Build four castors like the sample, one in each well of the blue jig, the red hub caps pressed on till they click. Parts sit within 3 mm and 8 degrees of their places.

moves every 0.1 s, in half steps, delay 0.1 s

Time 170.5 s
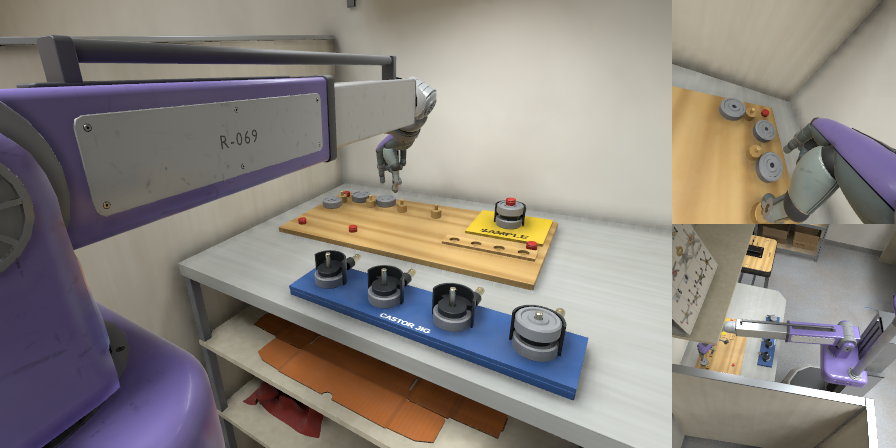C522 R524566484500600499475501597037t515509622i515586623m506536587r492531578l482532570e522514436

R497502519
hold
hold
hold
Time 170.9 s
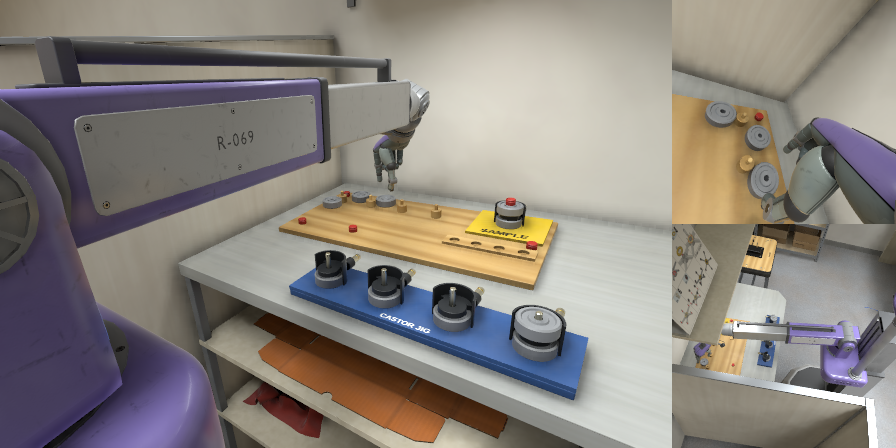C522 R523566487500600500476500597037t515509622i515586623m506536587r492531578l482532570e522515438

hold
hold
R501496496
R503496495
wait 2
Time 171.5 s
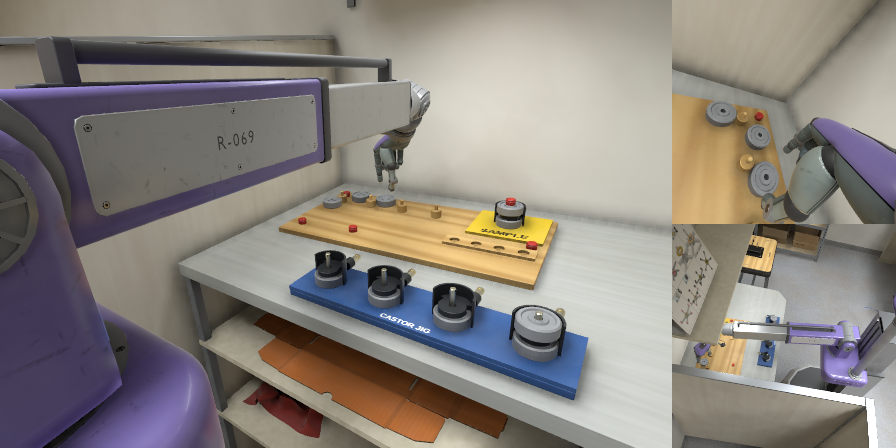C522 R524566486500600500476500597037t515509622i515586623m506536587r492531578l482532570e522514438

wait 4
R499502498
R499508498
R499520498
R500532500
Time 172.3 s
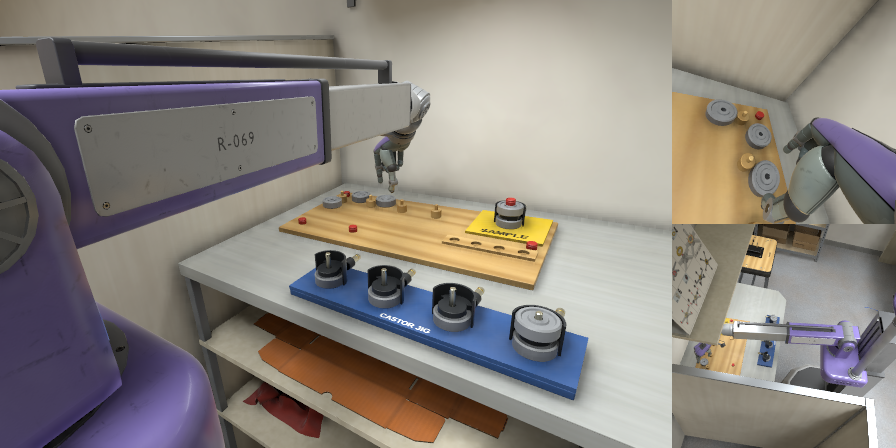C522 R524567486500600500476500597037t515509622i515586623m506536587r492531578l482532570e522515438

R500538500
R499536498t500501500i500494500
R501526496t500504500i500491500
R501514496i500491500
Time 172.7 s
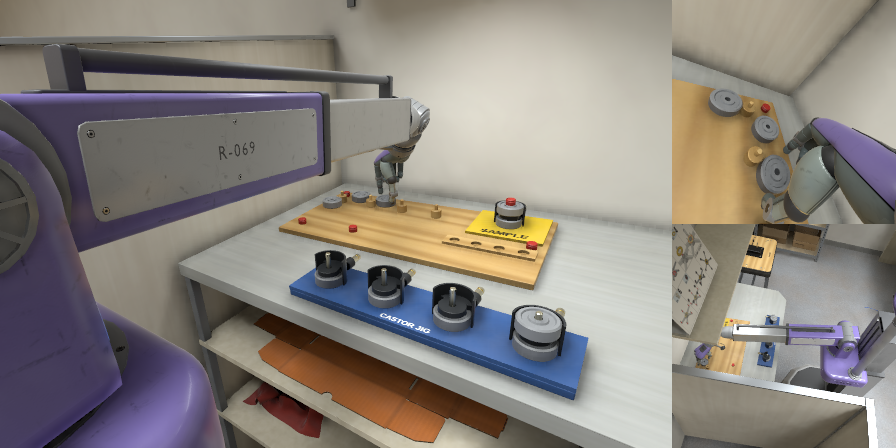C522 R524576486500600500476500597034t515510622i515581623m506536587r492531578l482532570e522523438

R501504498i500493500
Rt500502500i500494500
Rt500502500
Rt500503500i500499500
Rt501504500i501497500m500500499
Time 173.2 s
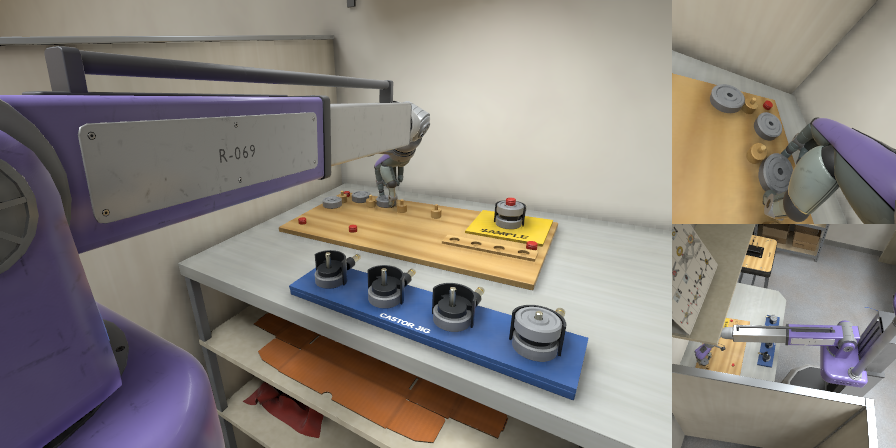C522 R524577486500600500476500597027t515514622i515575623m506536587r492531578l482532570e522524438

Rt501512498i501489499m500499496r500499496l501499497
Rt501519496i502480497m500498496l501499496
Rt501520496i502479496m500498496r500499496l502499496
Rt502522495i503477495m500498496r500499496l502500496
Rm500498496r500499496l502500496
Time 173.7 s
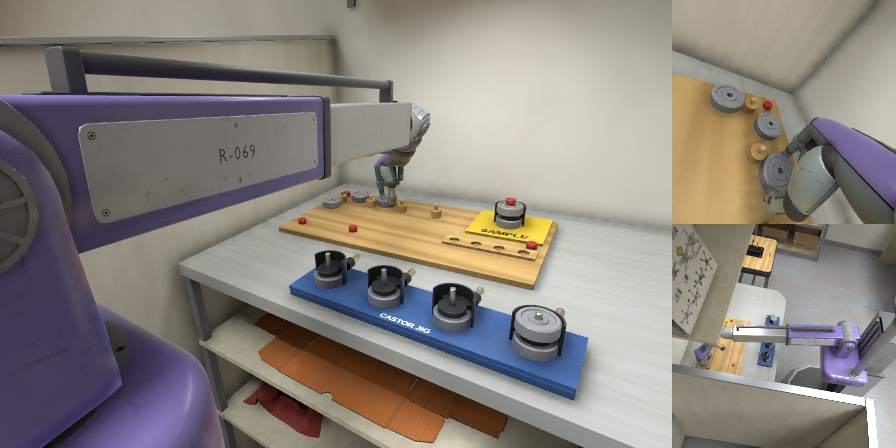C522 R524577486500600500476500597023t515515622i515573623m506534583r492530575l483531566e522524438

Rm500499496r500499496l501499496
R499488498i502478496m500499496r500499496l500499496
R499474498m500499496r500499496l500499496
R500450484500498500500m500499496r500499496
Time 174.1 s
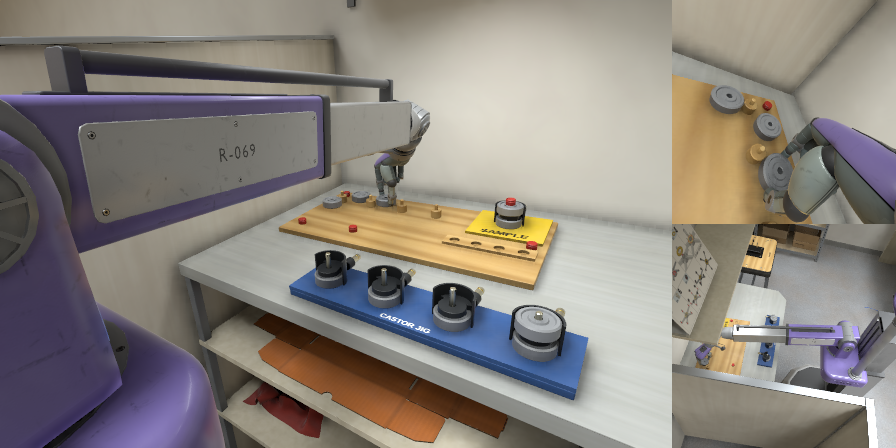C522 R524575486500600500476500597022t515516622i515573623m506533577r492529570l483530560e522522438

R502422462500494500500i503477495m500499496r500499496l501500498
R506412428500488500500t501521495m500499496r500500496l500501498
R510422398501484502500
R512446375499480502500m500500497r500500497
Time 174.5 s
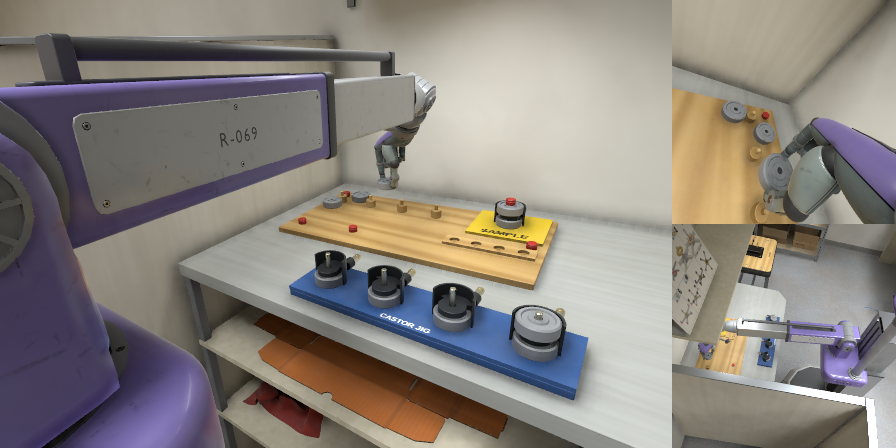C522 R525560474500600501469500595022t515516622i516573623m507531573r492528566l483531557e523509427

R511470364498478501500
R511488364498476501500m500501498r500500497
R513496362500476500500
R513500362500476500500
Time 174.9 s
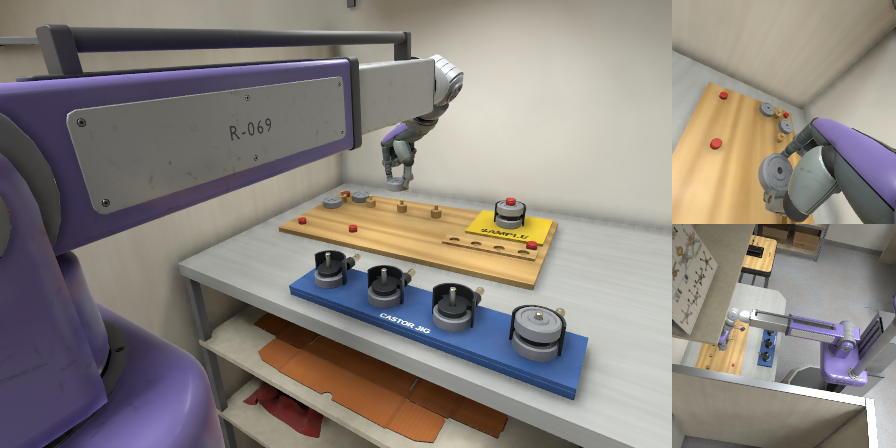C522 R527556447500600501454499589022t515516622i516573623m507532570r492528564l483531556e527505404

R510500361498478501500
R510500361496478501500
R512500360498476501500
R513500362498476501500
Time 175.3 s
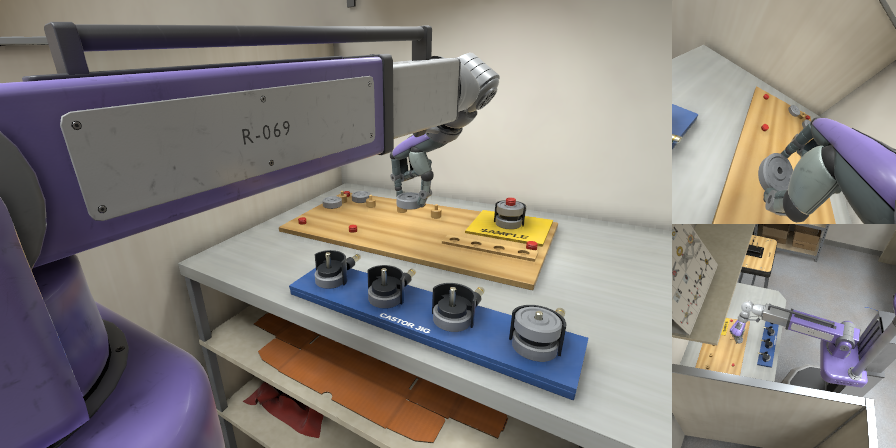C522 R529556420500600501441499581022t515516622i516573623m507532570r492528564l483531556e530505381

R511500363498476501500
R511500363498476501500
R511500363498476501500
R512502368496478501500
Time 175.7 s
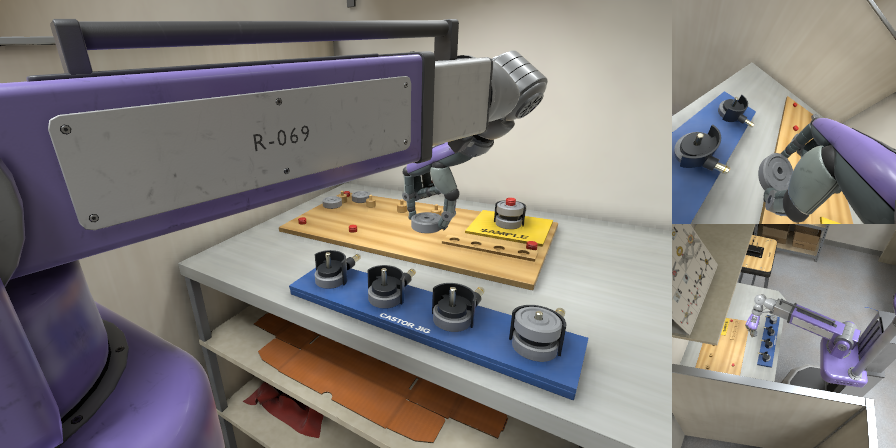C522 R531556392500600502429499570022t515516622i516573623m507532570r492528564l483531556e533505360

R511502379496480501500
R508500398498482501500
R505500420498486501500
R504500447498490501500
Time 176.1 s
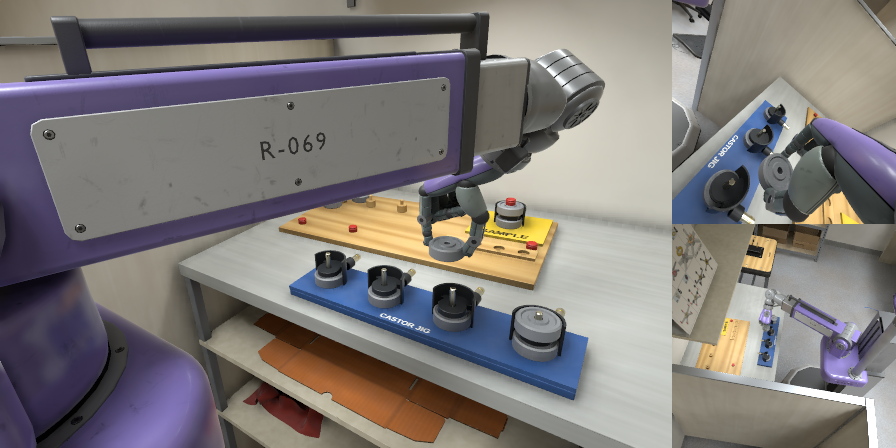C522 R532556372500600501421499561022t515516622i516573623m507532570r492528564l483531556e535506345

R504502470
R503500487
hold
hold
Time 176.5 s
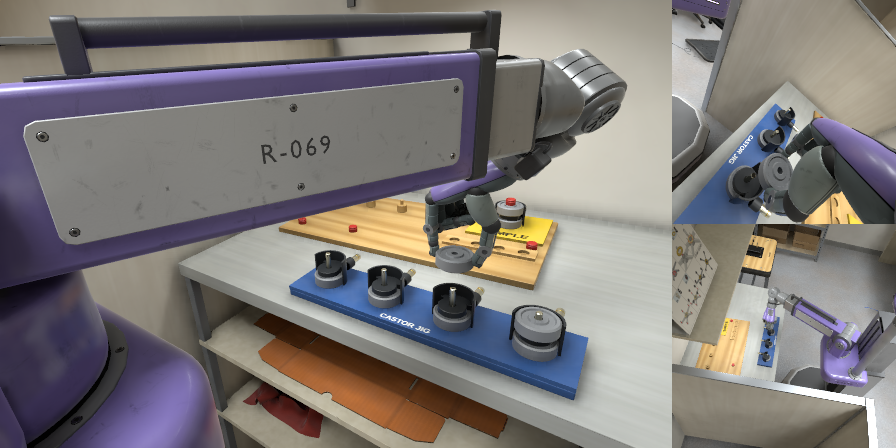C522 R533556368500600501419499559022t515516622i516573623m507532570r492528564l483531556e535506342

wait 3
R498500501
hold
R498500501
hold
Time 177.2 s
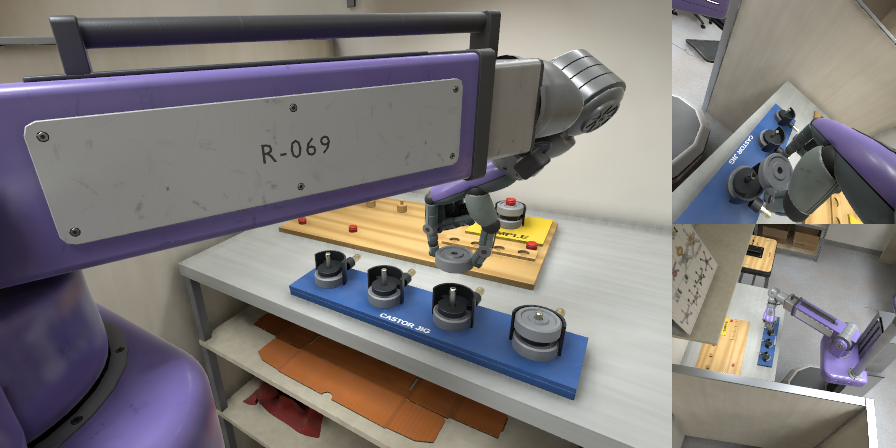C522 R533556368500600500419500559022t515516622i516573623m507532570r492528564l483531556e535506342

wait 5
R497506490
R495514483
R496518476
R496518476
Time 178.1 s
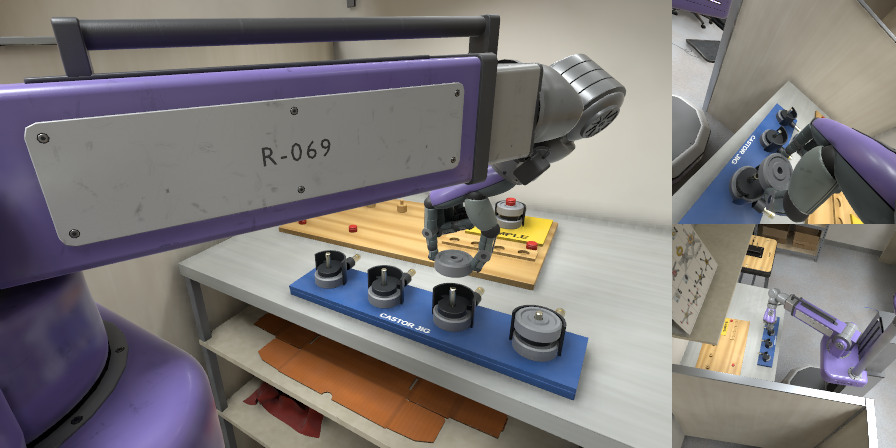C522 R532558366500600500419499559022t515516622i516573623m507532570r492528564l483531556e534508340

R495516483
R497512490
R499508498
R500506500
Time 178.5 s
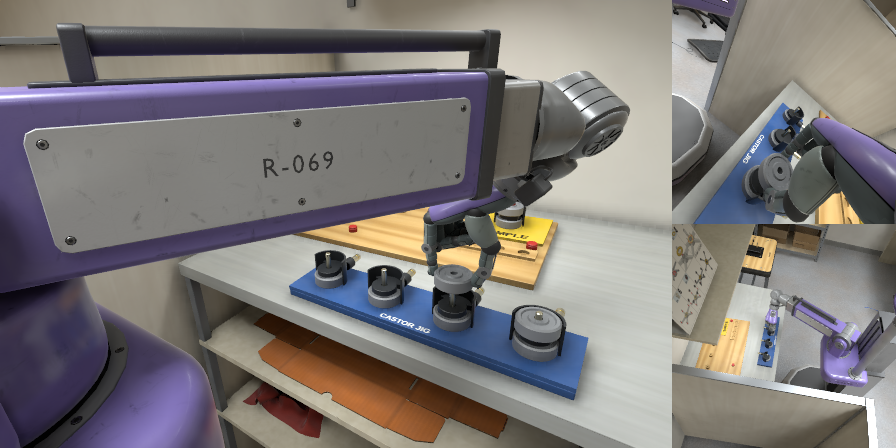C522 R531561363500600501419499559022t515516622i516573623m507532570r492528564l483531556e534510338

R500506500
R499506498
R499504498
hold
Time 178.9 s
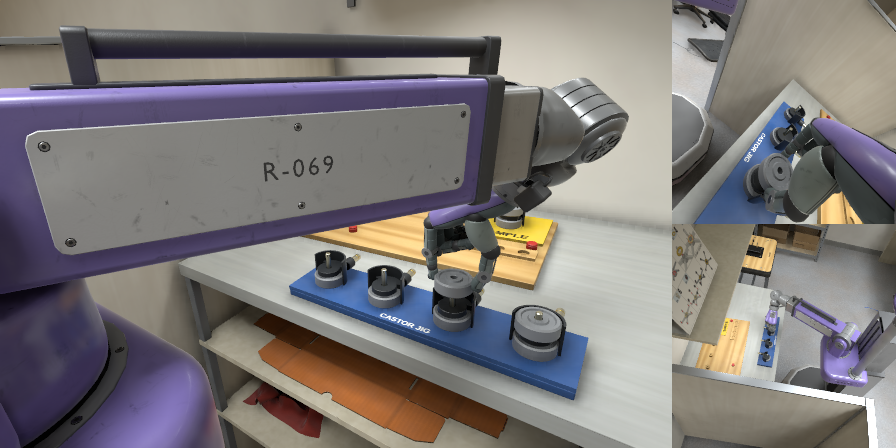C522 R531562363500600500419500559022t515516622i516573623m507532570r492528564l483531556e534511338

hold
R500502500
R500504500
R500510500
R499512498t502516497i502483497
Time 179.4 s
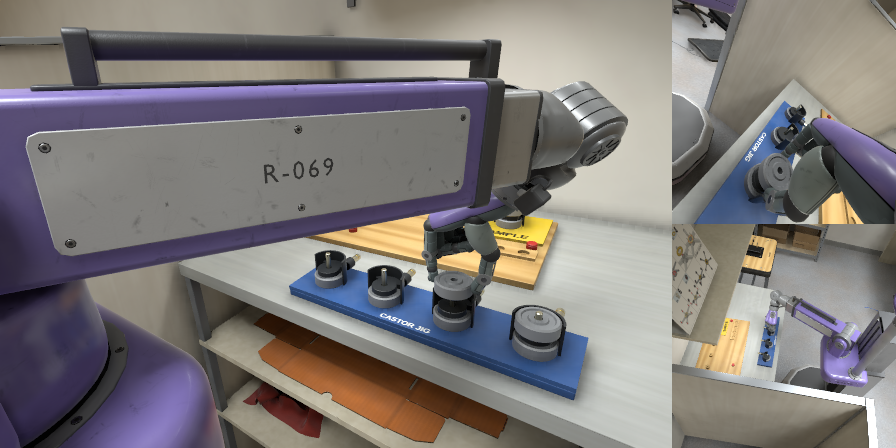C522 R531563363500600500419500559022t515516622i516573623m507532570r492528564l483531556e534512338

R499510498t500506499i500494499r500500499
R499506498t500499500i500501500r500499500
Rr499500500
R500500500t500499500r500500499
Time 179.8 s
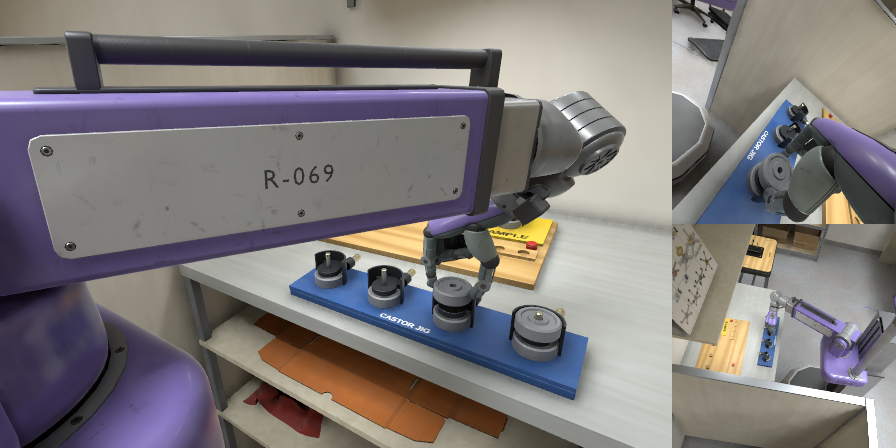C522 R531566363500600500419499559024t515515622i515575623m507532570r492528564l483531557e534514338

Rt500499500i501500500r500501500
Rt500497500i500502500
Rt500493500i500509500m500501505r500500503l500500504
Rt500491500i499511500m500502509l499500505
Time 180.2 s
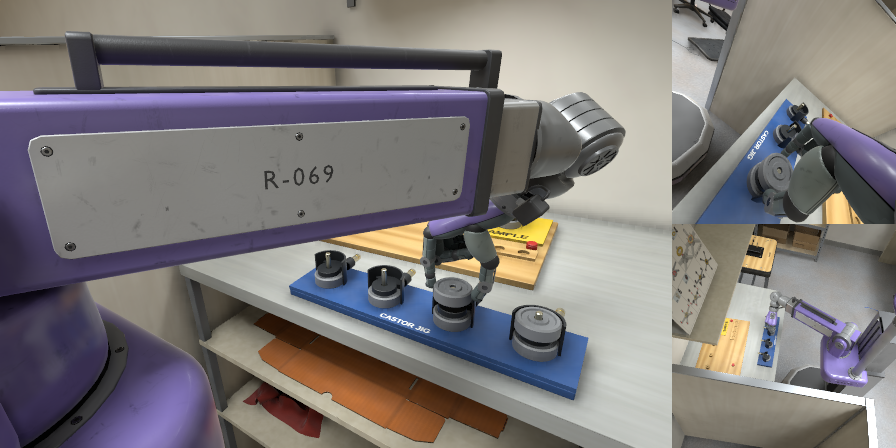C522 R531566363500600500419500559026t515513622i516576623m507532570r492529565l483531557e534514338

Rt500496500i500508500m500503510r499502509l500500505
Rt500501500i500503500m500503509l500501508
R500488500m500502507r499501506l500501505
R500478500m500501506r500501505l500501507
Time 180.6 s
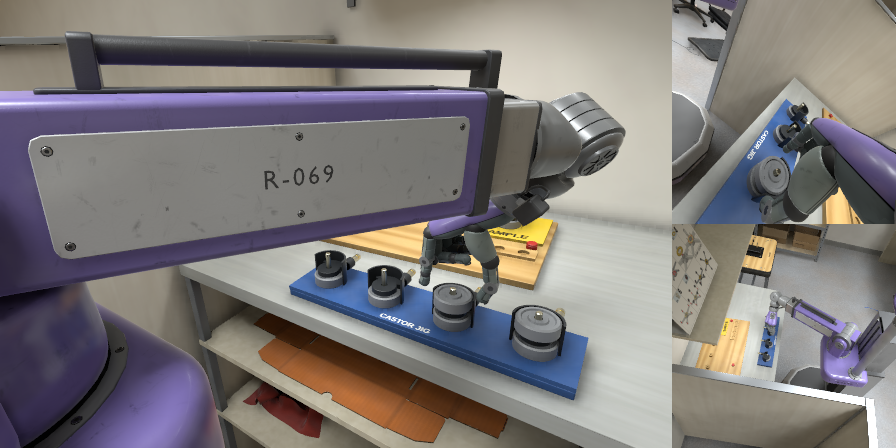C522 R531565363500600500419500559038t515508622i516586623m507535581r492530573l482531564e534513338

R500474500r500501503l500501502
R499476504m500501503l500501502
R494484524500504500500r500501501l500501502
R491492550500510500500l500500503
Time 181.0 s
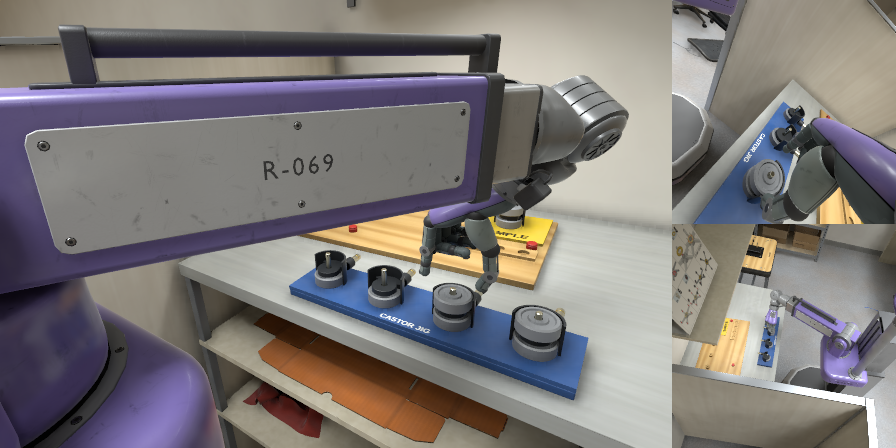C522 R531561364500600500419500559037t515509622i516586623m507536586r492531577l482532568e533509340

R483498585500520500500
R480500613500526500500
R476500628500530500500
R476500635502530499500
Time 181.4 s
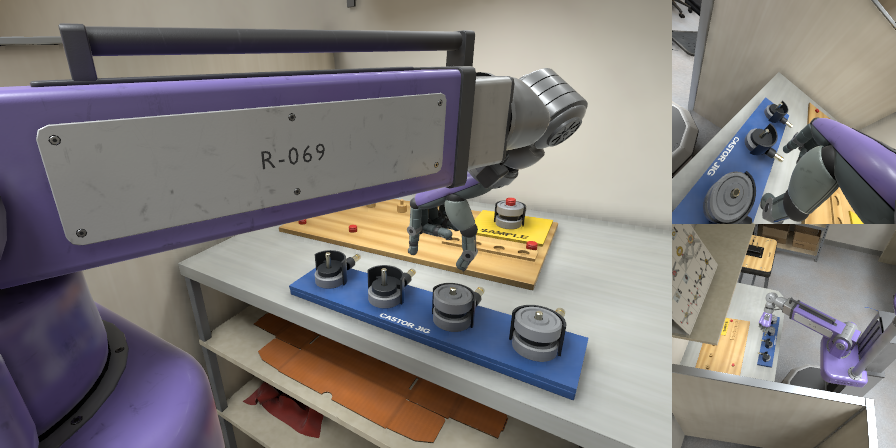C522 R528560382500600499429501570037t515509622i516586623m507537587r492532578l482532570e529509354

R475498637502532499500
R477498637502532499500
R477498637502532499500
R477500637504532499500
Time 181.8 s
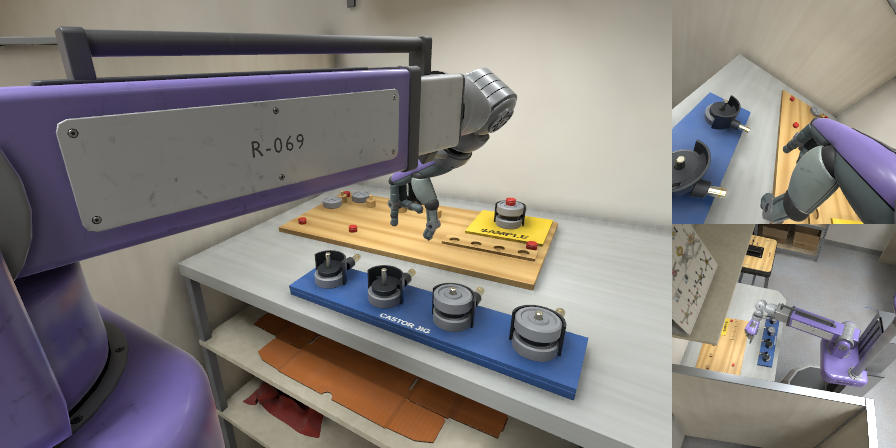C522 R524560410500600498445501584037t515509622i516586623m507537587r492532578l482532570e523509374

R475500637504530499500
R474500635504530499500
R476498635502532499500
R477500637502532499500
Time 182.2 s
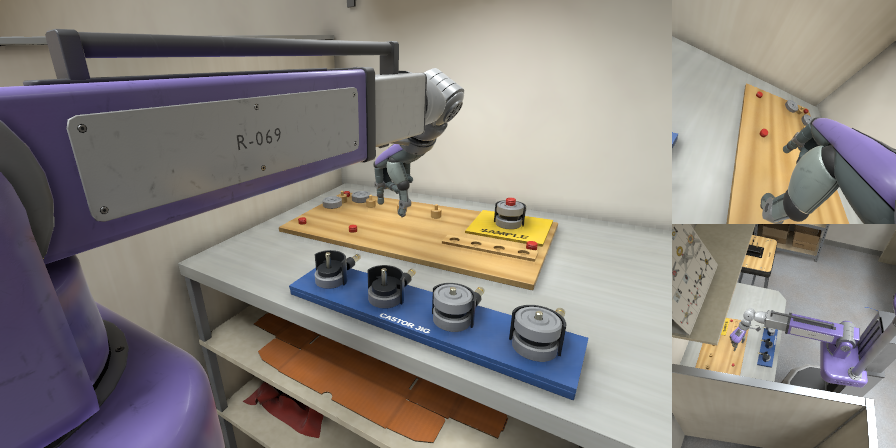C522 R519561437500600499464501593037t515509622i516586623m507537587r492532578l482532570e516509396

R476502635504530499500
R475506637504532499500
R476510635502532499500
R477514632502530499500
